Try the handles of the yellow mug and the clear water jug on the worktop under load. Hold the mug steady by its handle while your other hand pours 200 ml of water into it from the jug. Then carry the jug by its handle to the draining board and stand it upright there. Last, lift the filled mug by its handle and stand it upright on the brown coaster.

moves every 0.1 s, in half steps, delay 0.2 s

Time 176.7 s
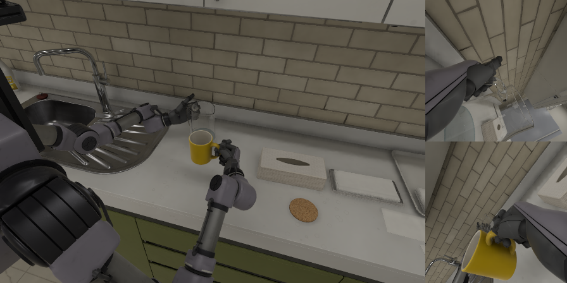C540 R504635410426499567566512574000t533582580i520528589m505526582r488541558l473536555e483657291 L487643478582468453451502413000t564404580i522445582m505444585r488448580l471452569e388637417

Lt499500500i500501499m500499500r500500501l500500501
Lt497499499m500499500r500499500l500500501
Lt495498499i500501498
Lt494497499i500501498m500500499r500500499
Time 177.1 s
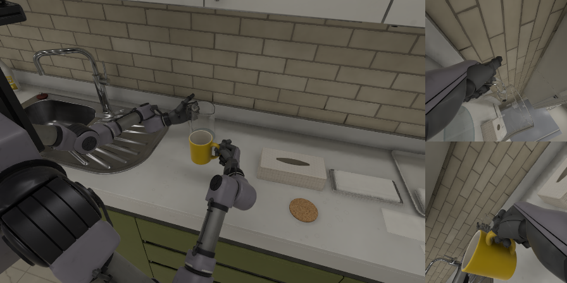C540 R504635410426499567566512574000t533582580i520528589m505526582r488541558l473536555e483657291 L487643478582468453451502413000t564404580i522444583m505450575r488454570l471455562e388637417

Lt494497499m500500499
Li500501498m500500499r500500499
Lt497499499r500500499
hold
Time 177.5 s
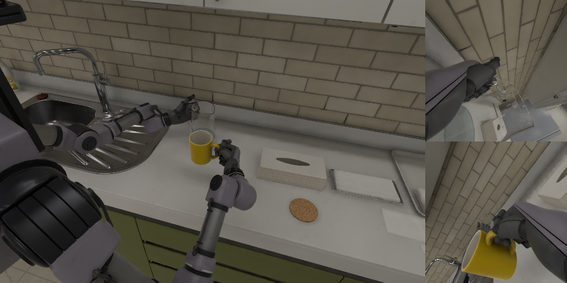C540 R504635410426499567566512574000t533582580i520528589m505526582r488541558l473536555e483657291 L487643478582468453451502413000t558402579i522446582m505449575r488453570l472455563e388637417

Li500501498m500500499r500500499
Lt499500500i500501497
Lm500500498r500500499
Li500501497m500500498r500500498l500500499
Lr500500499
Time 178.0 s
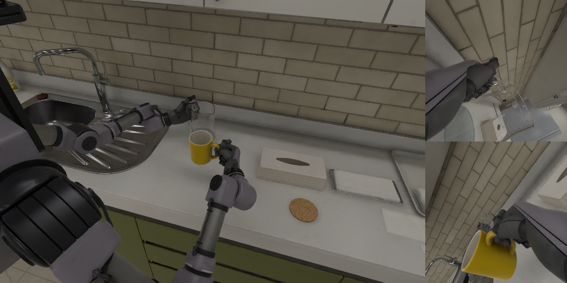C540 R504635410426499567566512574000t533582580i520528589m505526582r488541558l473536555e483657291 L487643478582468453451502413000t555401578i522446581m505449573r488453569l472455563e388637417

Li500501497m500500498r500500499
Li500501497m500500498r500500498l500500499
Li500501497m500500498
Li500501497m500500497r500500497l500500499
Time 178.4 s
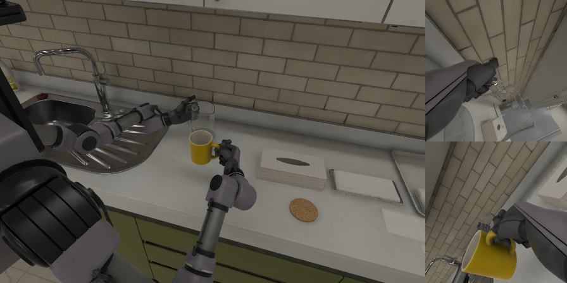C540 R504635410426499567566512574000t533582580i520528589m505526582r488541558l473536555e483657291 L487643478582468453451502413000t554400578i522447579m505449571r488453567l472455562e388637417

Li500501497m500500497r500500497l500500499
Li500501497m500500497
Li500501496m500500497r500500497l500500499
Lm500500497l500500499
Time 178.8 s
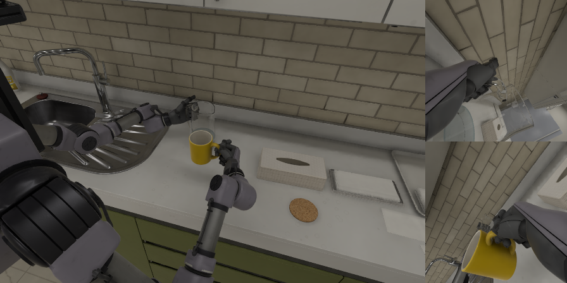C540 R504635410426499567566512574000t533582580i520528589m505526582r488541558l473536555e483657291 L487643478583468453451502413000t554400578i522448578m505449568r488453564l472455562e388637417

L499500501m500500497r500500498
Li500501496m500500497r500500498l500500499
Lm500500497r500500498
Lr500499498l500500499
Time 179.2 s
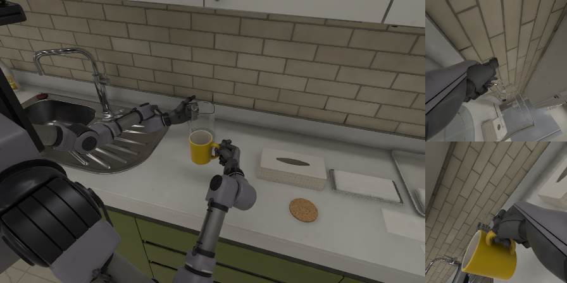C540 R504635410426499567566512574000t533582580i520528589m505526582r488541558l473536555e483657291 L487644478583468453451502413000t554400578i522449576m505450565r488453561l472456561e388637417

Li500501496m500499497r500499498l500500499
Lr500499498
Lm500499497l500500499
Lt500499500m500500497r500500498
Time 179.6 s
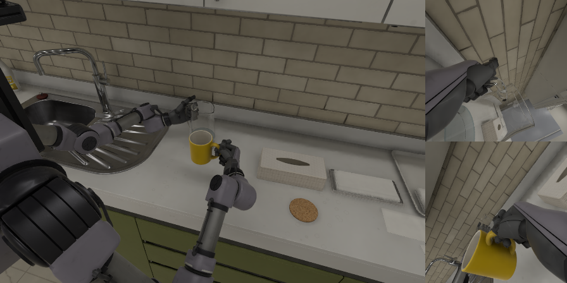C540 R504635410426499567566512574000t533582580i520528589m505526582r488541558l473536555e483657291 L487644478583468454451502413000t554400578i522450575m505450564r488453560l472456560e388637417

hold
Ll500500499
L497496500
L497486500r500500498
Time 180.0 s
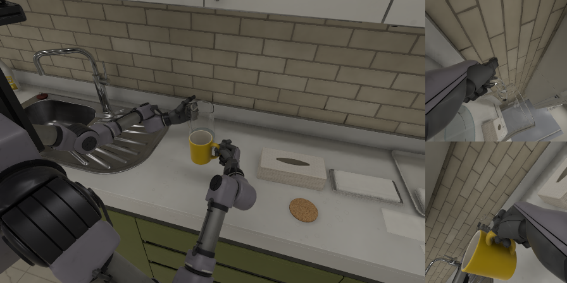C540 R504635410426499567566512574000t533582580i520528589m505526582r488541558l473536555e483657291 L487644478583469454452502413000t554400578i522450574m505451563r488453559l472456559e388637417

L499470501m500500499r500500499
L504452507497502503500
R500498503 L508438515493500504500i500500497
L499428525488498505500i500500497
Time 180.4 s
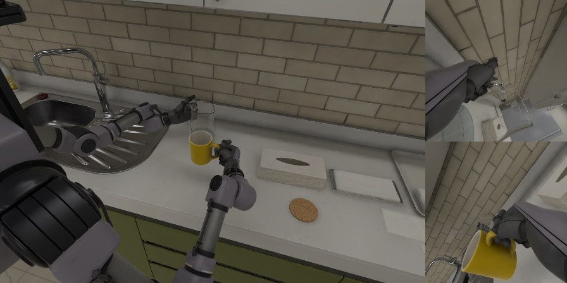C540 R504635410426499567566512574000t533582580i520528589m505526582r488541558l473536555e483657291 L486642477583469454452501412000t554400578i522451574m505452563r488454558l472456559e387639416

L481426536486494505500i500499495m500498496r500499497l500500499
L446438545489492502500i500499494
L419454548492490500500
L401462542494488500500m500498496l500500499
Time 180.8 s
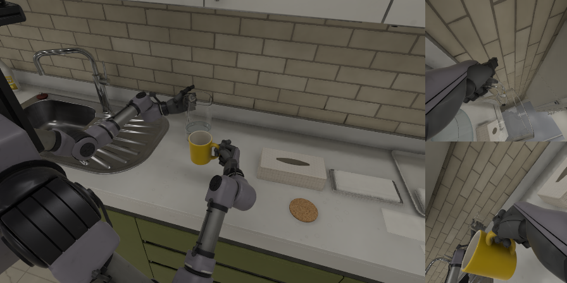C540 R504635410426499567566512574000t533582580i520528589m505526582r488541558l473536555e483657291 L485630482585470457453494412000t554399578i522453575m505452563r488454558l472456558e386641414

L399458534496488498500i500500496
L401450521497490497500r500499497l500500499
L403444511497492497500i500500495l500500499
L408440499497494497500
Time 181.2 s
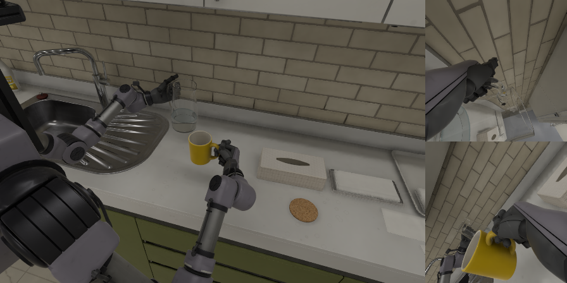C540 R504635410426499567566512574000t533582580i520528589m505526582r488541558l473536555e483657291 L466622491589470464460491409000t554399578i522453573m505453562r488454557l472456557e373647414

L414440488497496497500m500498496l500500499
L429442477i500499495
L445448474499500496500l500500499
L464460481i500499495
